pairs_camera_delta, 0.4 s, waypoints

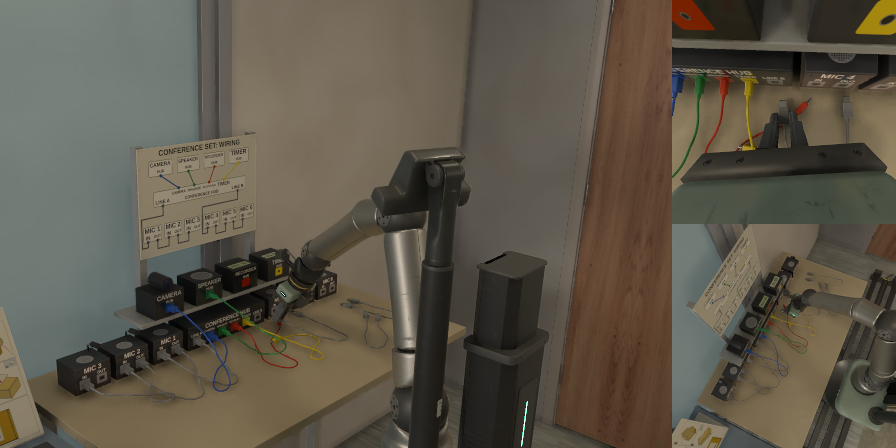R -148 239 1883, -45 74 50, 54 -22 81, 14. Base. Camera 806, 4 -96 -28

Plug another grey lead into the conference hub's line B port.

position x=-27 y=+5 z=+1 rotation rx=-0.3 ry=+7.6 rz=+2.2 grip=-14 | base forward=+0 left=+0 turn_left=+0.0
